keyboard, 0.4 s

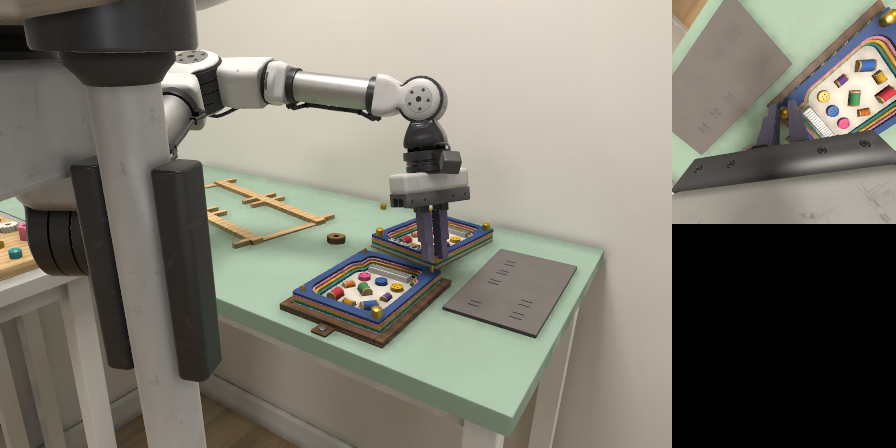R 151 309 720, 11 97 -24, -91 0 -42, 13. Base. Camera 371, 0 35 94, 100 -1 0

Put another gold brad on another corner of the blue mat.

> f3 w1 x6
